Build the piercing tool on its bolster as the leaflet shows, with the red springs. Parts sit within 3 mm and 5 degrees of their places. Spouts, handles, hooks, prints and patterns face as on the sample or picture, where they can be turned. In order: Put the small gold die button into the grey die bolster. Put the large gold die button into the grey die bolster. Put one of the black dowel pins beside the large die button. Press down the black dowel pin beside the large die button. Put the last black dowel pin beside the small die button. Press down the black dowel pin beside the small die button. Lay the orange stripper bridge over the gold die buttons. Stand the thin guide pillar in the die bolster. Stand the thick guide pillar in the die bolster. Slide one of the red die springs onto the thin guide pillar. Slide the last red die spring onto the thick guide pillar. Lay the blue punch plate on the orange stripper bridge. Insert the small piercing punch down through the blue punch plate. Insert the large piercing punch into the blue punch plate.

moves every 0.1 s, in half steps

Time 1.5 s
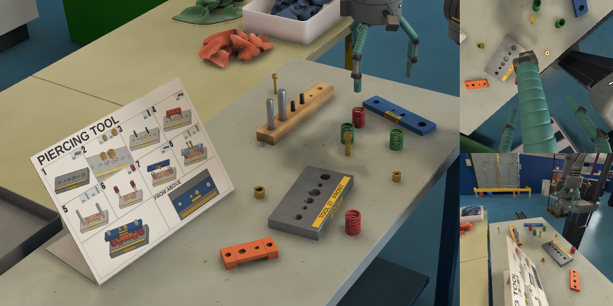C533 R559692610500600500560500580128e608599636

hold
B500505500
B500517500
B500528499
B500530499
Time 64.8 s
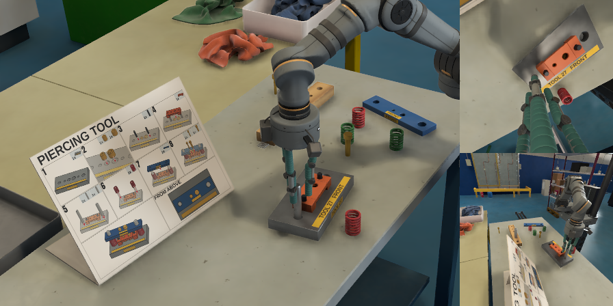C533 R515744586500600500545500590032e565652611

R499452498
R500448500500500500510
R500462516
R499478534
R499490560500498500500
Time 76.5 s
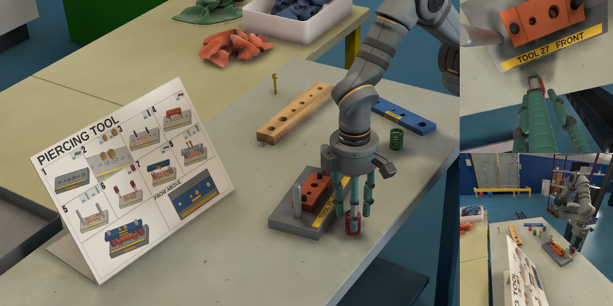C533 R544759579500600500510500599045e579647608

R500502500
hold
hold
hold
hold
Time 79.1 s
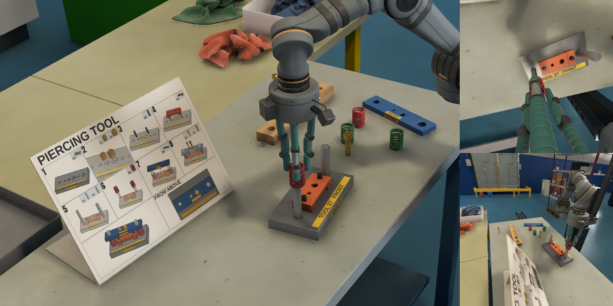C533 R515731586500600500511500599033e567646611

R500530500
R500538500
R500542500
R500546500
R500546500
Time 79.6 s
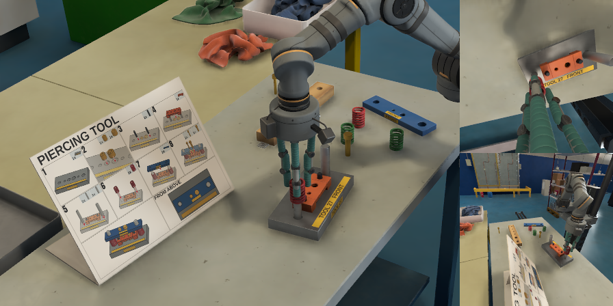C533 R515742586500600500511500599033e565649611

R500546500e491524502
R500542500
R500536500
R500528500
R500522500
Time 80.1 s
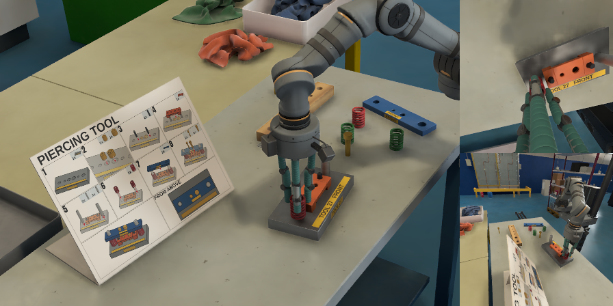C533 R515752586500600500511500599033e563654610

R501512502
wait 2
R500504500
hold
R498502501
R498500501
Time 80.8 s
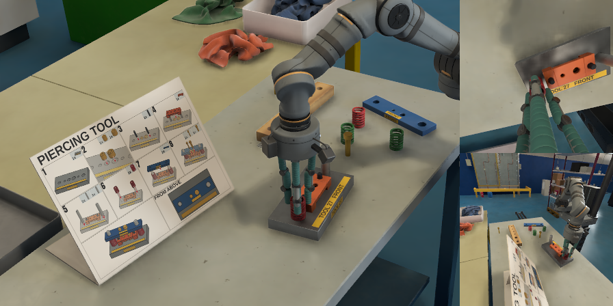C533 R515752586500600500511500599033e563654610

hold
R498500501500500500515
hold
R500498500
hold
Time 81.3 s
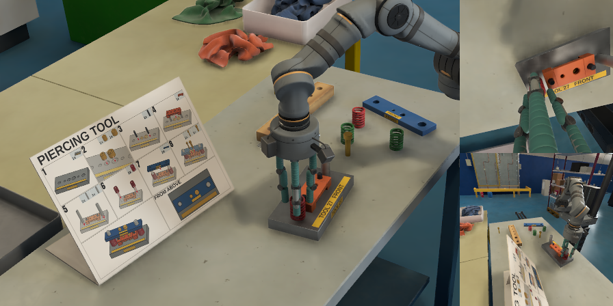C533 R515752586500600500511500599048e563654610

hold
hold
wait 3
R500484500
R500464500
R501440502
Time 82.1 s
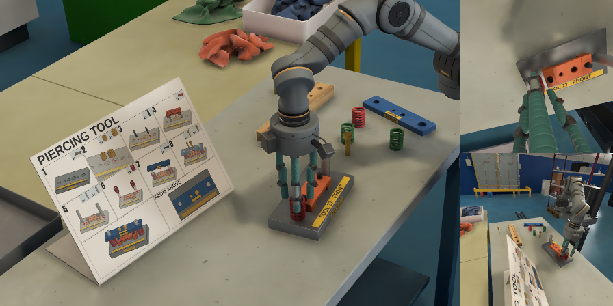C533 R515748586500600500511500599048e564653611

R502422506500504500506
R508408517500512500500
R515408529502520499500
R526422551500524497500
R533442571500526497500
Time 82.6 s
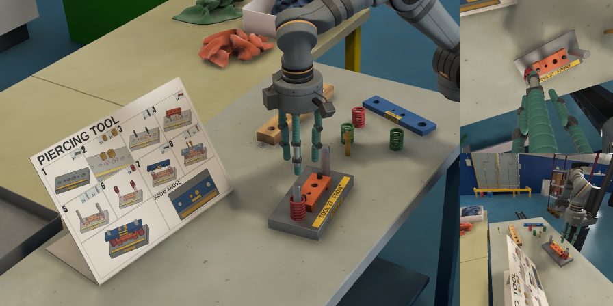C533 R518726592500600499523501597054e571643616

R541470587500528500500
R545494592500528500500
R547514591500528497500
R544526590500526497500
R543530589502526499500
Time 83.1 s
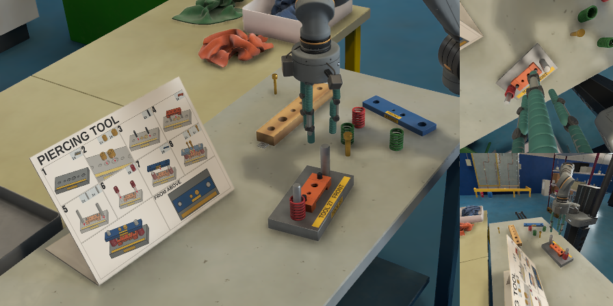C533 R530725616500600499547501588054e585636632

R544530590502528499500
R545532589500528500500
R544532588500528500500
R544530588500526500500
R543530589502526499500
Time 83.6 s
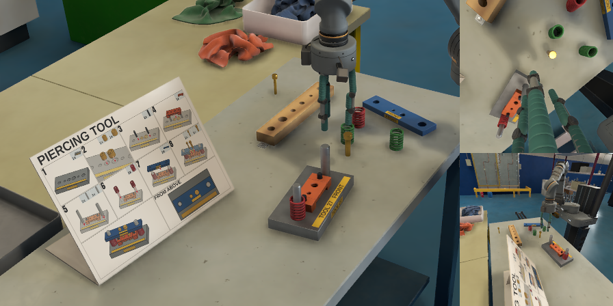C533 R542733640499600499568501573054e595633645

R544532590502528499500
R543532589500528500500
R545530589500526500500
R545530589502526499500
R544532588502526499500
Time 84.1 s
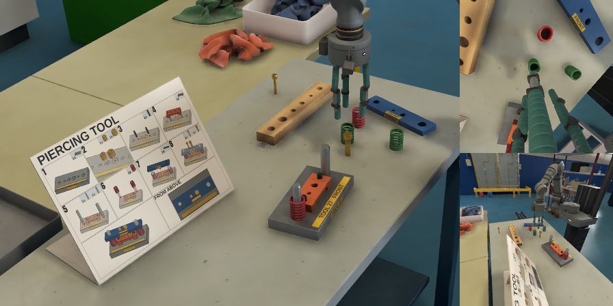C533 R554742664500600499584501554054e601634656

R543532589500526500500
R542528584500520500500e519514549
R538526577500512500500
R528520557
R516512536
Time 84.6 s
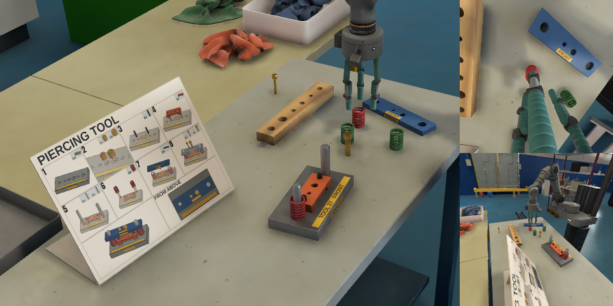C533 R564749685500600498591501540054e605637668

R507506515
hold
R501500502
hold
hold
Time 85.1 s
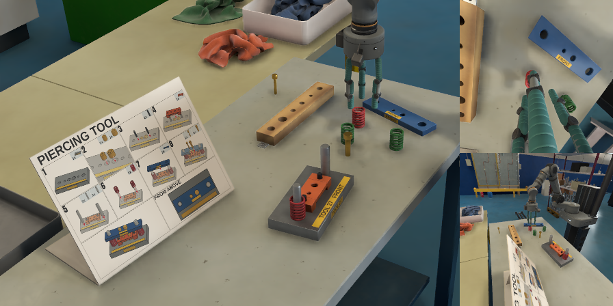C533 R565750687500600499591501541054e605637669

R492510503502500499500
R488520507
R489528509502502499500
R494530505
R498528501
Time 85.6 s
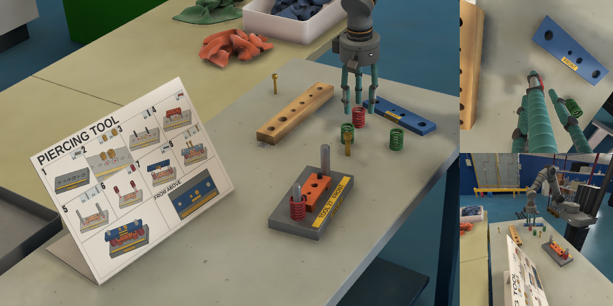C533 R563755688501600500592499540054e600640671

R500524500501498502467
R500516500
hold
hold
R500500500
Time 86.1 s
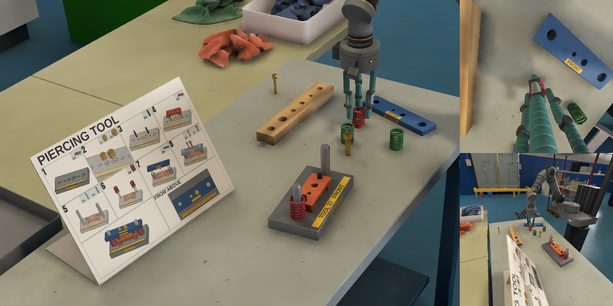C533 R563759688500600500591500540034e599641672

hold
hold
hold
hold
R500484500
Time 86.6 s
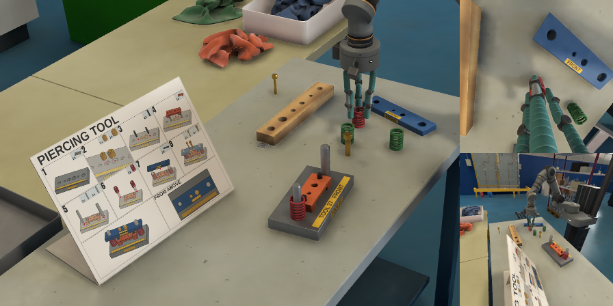C533 R563759688500600500591500540032e599641672

R498462497
R493436485
R488422469
R478422446
R468432428
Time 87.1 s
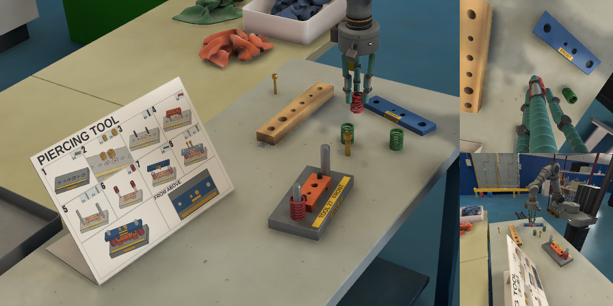C533 R560743682499600501592500540032e605635664

R463444415
R461456409499500498500
R460466404
R458474406
R457478404
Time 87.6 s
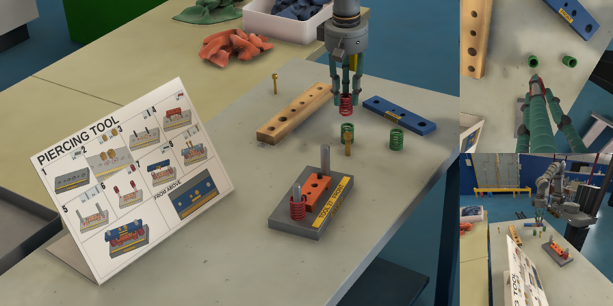C533 R550731658500600501592499540032e602632652

R458478403498500501500
R458480403
R458480403
R459486407
R464490416
